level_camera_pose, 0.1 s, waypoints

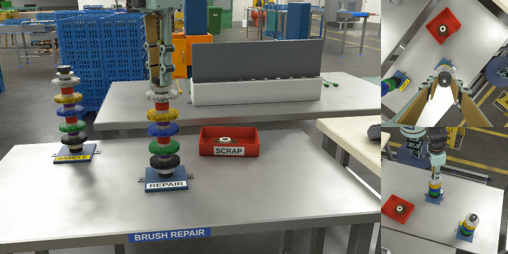R -83 194 923, 0 100 0, 60 0 -80, 40. Camera 505, -1 35 94, 100 2 0
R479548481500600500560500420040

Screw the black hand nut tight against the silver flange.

R479548481500600500483500402030
